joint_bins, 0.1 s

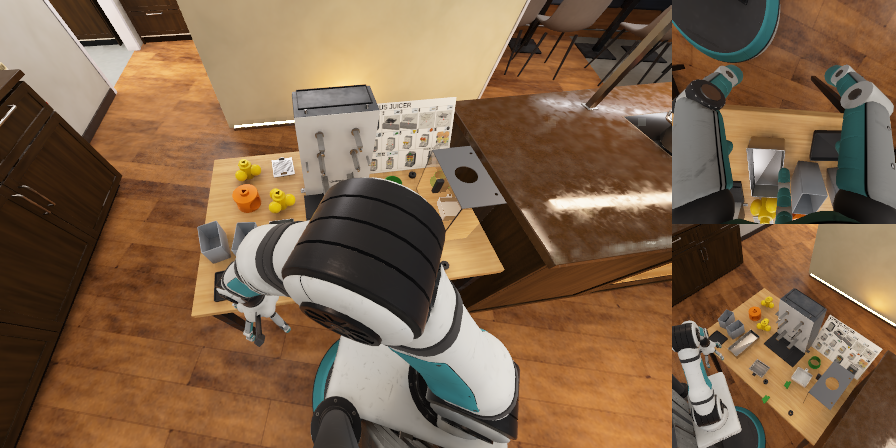R joints -83 29 120 -2 30 19, 121 448 144, 2 1 -100, 42 91 1, 148, tips 0 -82 147, 77 -25 147, 48 66 147, -48 66 147, -77 -25 147. Torso joints 688. Base. Head 16 58. Camera 6 209 899, 51 14 -85, 28 -96 0

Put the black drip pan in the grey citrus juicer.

128 128 128 128 128 128 238 128 128 128 128 128 128 128 128 128 128 128 128 128 128 128 121 128 128 128 128 128
